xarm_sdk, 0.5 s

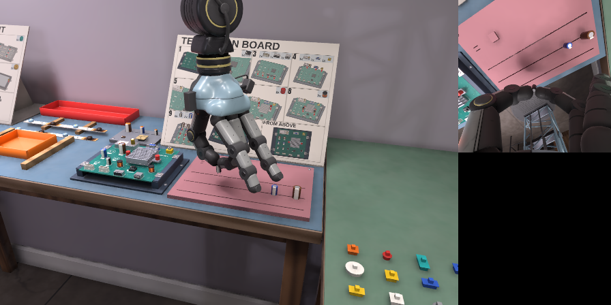R 555 -318 67, -5 -7 -100, -59 -80 9, 3, tips 0 -15 158, 30 115 165, 0 11 160, -30 117 162. Camera -27 -426 379, 89 14 -43, 16 -99 2
arm.set_servo_cartesian([555.2, -317.6, 66.8, 175.1, 0.2, -36.5])
arm.set_gripper_position(15)
arm.move_thumb(0.0, -15.0, 157.9)
arm.move_index(30.3, 115.4, 164.8)
arm.move_middle(0.0, 11.0, 159.9)
arm.move_ring(-30.3, 117.5, 162.0)

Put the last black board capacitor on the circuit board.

arm.set_servo_cartesian([576.3, -194.0, 66.7, 176.7, 0.6, -37.1])
arm.set_gripper_position(3)
arm.move_thumb(0.0, -14.0, 156.8)
arm.move_index(30.3, 121.0, 159.3)
arm.move_middle(0.0, 9.9, 159.7)
